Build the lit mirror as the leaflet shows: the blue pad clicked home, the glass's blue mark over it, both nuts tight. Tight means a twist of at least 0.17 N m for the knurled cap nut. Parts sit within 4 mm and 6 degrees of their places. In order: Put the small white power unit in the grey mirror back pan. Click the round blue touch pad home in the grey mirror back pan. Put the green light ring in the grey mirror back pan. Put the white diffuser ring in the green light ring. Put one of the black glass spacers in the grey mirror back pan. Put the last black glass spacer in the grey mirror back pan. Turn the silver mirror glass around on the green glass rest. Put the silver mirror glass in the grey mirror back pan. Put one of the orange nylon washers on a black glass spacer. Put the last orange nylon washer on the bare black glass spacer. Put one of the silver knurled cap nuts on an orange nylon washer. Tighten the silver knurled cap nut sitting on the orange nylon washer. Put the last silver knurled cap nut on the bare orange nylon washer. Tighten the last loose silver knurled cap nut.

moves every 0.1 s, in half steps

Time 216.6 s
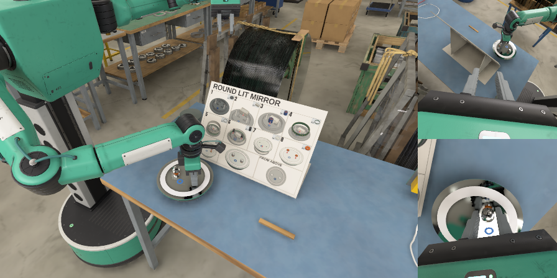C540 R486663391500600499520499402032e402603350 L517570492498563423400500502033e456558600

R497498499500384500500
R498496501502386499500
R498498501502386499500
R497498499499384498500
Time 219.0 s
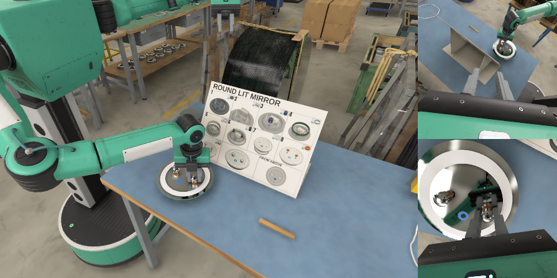C540 R486663391500600500599500487023e404597347 L517570492498563423400500502033e456558600

R496498500502614499500
R496498500502614499500
R496498500503616501500
R496498500501616502500
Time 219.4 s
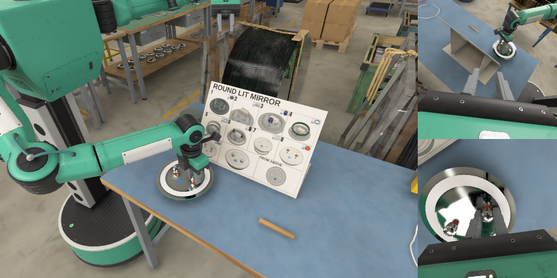C540 R486663391501600500566499425023e402601349 L517570492498563423400500502033e456558600

R496498500501616502500
R496498500501616502500e495530518
R496498500503616501500
R496498500503614501500
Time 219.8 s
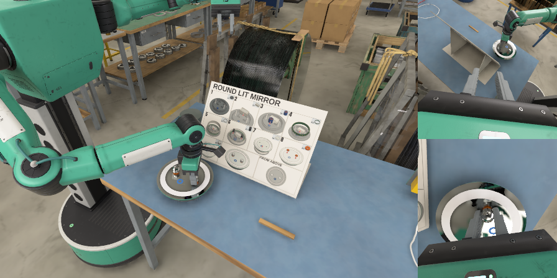C540 R486663391500600499489499401023e401606351 L517570492498563423400500503033e456558600

R496498500502614499500
R496498500502616499500
R496498500503616501500
R496498500503614501500e496532526
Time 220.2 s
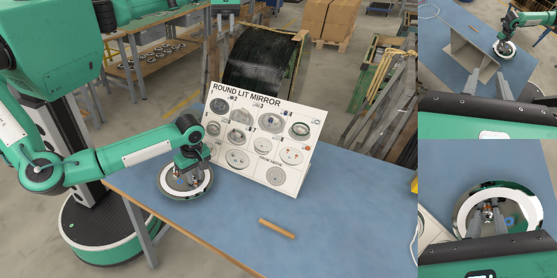C540 R486663391500600500413500450023e400611354 L517570492498563423400500502033e456558600

R496500500501614502500
R496500500500616500500
R496500500500616500500
R496500500503600501515
